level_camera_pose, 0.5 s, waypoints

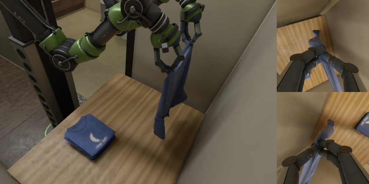R 136 381 471, 26 96 -15, -97 26 0, 0, tips 0 -13 143, 12 -2 145, -12 -4 143. L 255 381 666, 25 96 -15, 57 -27 -78, 0, tips 0 7 145, 12 -5 147, -12 -4 146. Base. Camera 903, 7 73 68, 100 -9 0
R534595368526596485403526500000t500500500i500500500m500500500 L564595417525596485557473422000t500500500i500500500m500500500 B500500500

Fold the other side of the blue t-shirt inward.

R536590367525596484403525499000t500514494i500487493m500494497 L566590415t500480489i500516492m500514493
